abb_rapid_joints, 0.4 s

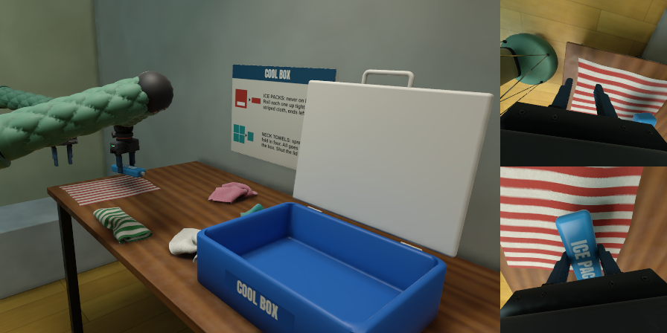R joints 110 24 -113 102 -75 72 -25, 745 18 81, 0 0 -100, 99 13 0, 50. L joints 104 54 -99 132 97 -86 -21, 564 178 112, 0 0 -100, 99 -16 0, 41. Torso joints 531. Camera -76 -1317 525, 74 61 -27, 64 -77 3
T_ROB_R: MoveAbsJ [109.5,23.7,-112.9,102.0,-75.5,72.4,-25.2], vmax, fine, tool0;
T_ROB_R: g_MoveTo 49.6;
T_ROB_L: MoveAbsJ [103.5,53.5,-99.2,132.4,96.6,-85.8,-21.1], vmax, fine, tool0;
T_ROB_L: g_MoveTo 40.7;
Set_torso [531.3];

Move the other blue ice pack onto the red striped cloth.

T_ROB_R: MoveAbsJ [110.6,21.6,-113.2,108.4,-76.4,70.0,-7.5], vmax, fine, tool0;
T_ROB_R: g_MoveTo 40.1;
T_ROB_L: MoveAbsJ [103.5,53.5,-99.2,132.3,96.6,-85.8,-21.1], vmax, fine, tool0;
